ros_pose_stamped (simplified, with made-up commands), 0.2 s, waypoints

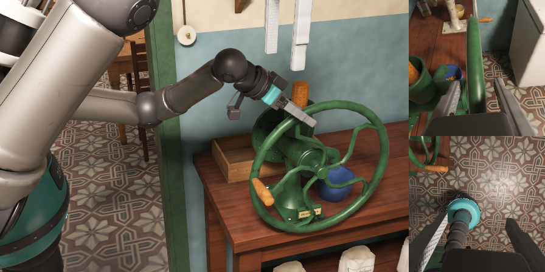R 442 -108 584, 0 0 -100, 0 -100 0, 80. L 610 115 360, 78 2 -62, 1 -100 -3, 46. Camera 195 -621 743, 21 86 -46, 97 -25 -3
right_pose: {position: {x: 0.4417, y: -0.1081, z: 0.5835}, orientation: {x: -1.000, y: 0.000, z: 0.000, w: 0.001}}
right_gripper: {position: 0.0800}
left_pose: {position: {x: 0.6097, y: 0.1146, z: 0.3603}, orientation: {x: -0.900, y: 0.001, z: -0.436, w: 0.014}}
left_gripper: {position: 0.0458}

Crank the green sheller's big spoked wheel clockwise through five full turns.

right_pose: {position: {x: 0.4413, y: -0.1079, z: 0.5838}, orientation: {x: -1.000, y: 0.000, z: -0.001, w: 0.000}}
left_pose: {position: {x: 0.5561, y: 0.1149, z: 0.3422}, orientation: {x: -0.890, y: -0.001, z: -0.455, w: 0.018}}
